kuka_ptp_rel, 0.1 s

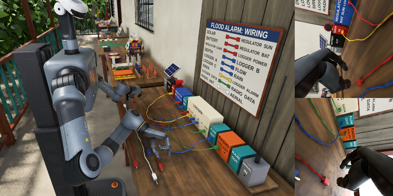R joints 12 58 -63 129 -24 -99 59, 433 -262 883, 14 -66 -74, 98 0 19, 12, tips 17 26 123, 25 67 125, 6 44 75, -13 40 66. L joints -17 59 -41 135 -32 -100 61, 346 357 883, -6 67 -74, -94 -28 -19, 12, tips 16 -26 123, 25 -66 125, 6 -44 75, -13 -40 66. Torso joints 676. Base. Camera 289 -891 1499, 10 89 -45, 99 -12 -1

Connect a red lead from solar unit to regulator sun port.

R: PTP_REL {A1 -0.38, A2 -0.87, A3 0.20, A4 -0.33, A5 -0.08, A6 -1.85, A7 0.53}
R: GRIP(12.8)
L: PTP_REL {A1 -0.69, A2 0.07, A3 0.59, A4 0.09, A5 0.26, A6 -0.27, A7 0.39}
L: GRIP(12.7)
